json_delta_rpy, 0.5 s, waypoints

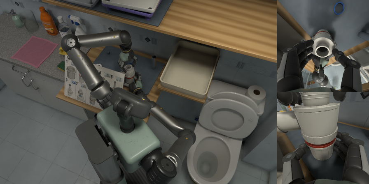R 331 446 46, 24 95 -21, 97 -25 1, 61, tips 0 -44 145, 23 38 147, 0 35 146, -23 34 146. L 330 454 152, -2 -5 -100, 98 -18 -1, 53, tips 0 35 145, 23 -33 146, 0 -35 147, -23 -33 146. Base. Camera -128 -430 1339, 28 48 -83, 83 -56 -4

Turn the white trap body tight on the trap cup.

{"right": {"position": {"x": -0.1, "y": -0.5, "z": 0.2}, "rotation": {"roll": 0.1, "pitch": 0.0, "yaw": 0.0}, "grip": 0.36, "thumb": {"thumb_x": 0.0, "thumb_y": 28.3, "thumb_z": -5.9}, "index": {"index_x": 0.0, "index_y": -18.8, "index_z": -3.2}, "middle": {"middle_x": 0.0, "middle_y": -15.8, "middle_z": -3.0}, "ring": {"ring_x": 0.0, "ring_y": -15.9, "ring_z": -3.1}}, "left": {"position": {"x": -0.8, "y": 0.5, "z": 0.8}, "rotation": {"roll": 0.5, "pitch": 0.2, "yaw": 62.2}, "grip": 0.41, "thumb": {"thumb_x": 0.0, "thumb_y": 1.0, "thumb_z": 0.0}, "index": {"index_x": 0.0, "index_y": -0.5, "index_z": 0.1}, "middle": {"middle_x": 0.0, "middle_y": 1.3, "middle_z": 0.0}, "ring": {"ring_x": 0.0, "ring_y": -0.5, "ring_z": 0.0}}, "base": {"forward": 0.0, "left": 0.1, "turn_left": 0.0}}
